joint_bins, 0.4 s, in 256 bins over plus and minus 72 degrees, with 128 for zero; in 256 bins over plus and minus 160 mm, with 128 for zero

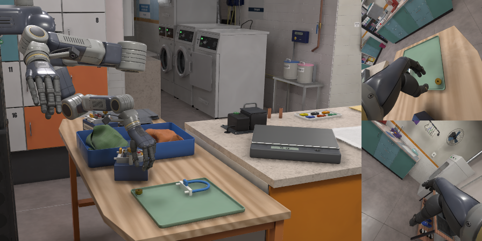R joints 37 90 75 123 -44 -86 -76, 82 -629 424, 0 -34 -94, 14 -93 34, 96, tips 15 -12 123, 21 106 124, 4 106 125, -13 107 122, -28 104 102. L joints -39 32 -21 67 12 -60 -1, 393 -234 111, 0 0 -100, -51 86 0, 28, tips 15 -26 124, 24 -68 126, 6 -69 125, -10 -40 67, -22 -39 60. Torso joints 706. Base. Camera 47 -1781 699, 29 92 -26, 95 -30 1

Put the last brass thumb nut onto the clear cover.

128 128 128 128 128 128 128 255 128 128 128 128 128 128 128 128 128 128 128 128 128 128 128 124 128 127 111 128 144 129 74 128 128 128 128 128 128 128 128 128 128 128 128 128 128 128 128 128 128 128
